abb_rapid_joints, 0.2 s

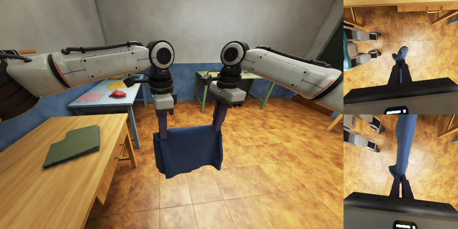R joints 102 31 -83 78 98 -105 -54, 525 -180 1103, 0 0 -100, 98 21 0, 7. L joints 110 13 -92 78 108 -97 -12, 478 31 1104, 0 0 -100, 98 22 0, 7. Torso joints 396. Base. Head 0 32. Camera 159 0 1387, 85 0 -53, 0 -100 0
T_ROB_R: MoveAbsJ [102.3,30.8,-83.3,77.6,97.9,-105.1,-53.8], vmax, fine, tool0;
T_ROB_R: g_MoveTo 7.3;
T_ROB_L: MoveAbsJ [109.6,13.3,-92.0,78.2,108.3,-96.6,-11.9], vmax, fine, tool0;
T_ROB_L: g_MoveTo 7.1;
Set_torso [396.2];
Set_base [0.0,0.0,0.0];
Set_head [-0.1,32.0];

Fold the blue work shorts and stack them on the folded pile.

T_ROB_R: MoveAbsJ [102.3,30.7,-83.3,77.4,97.9,-105.2,-53.9], vmax, fine, tool0;
T_ROB_R: g_MoveTo 6.1;
T_ROB_L: MoveAbsJ [109.6,13.3,-92.0,78.0,108.3,-96.7,-12.1], vmax, fine, tool0;
T_ROB_L: g_MoveTo 4.9;
Set_base [26.9,0.0,0.0];
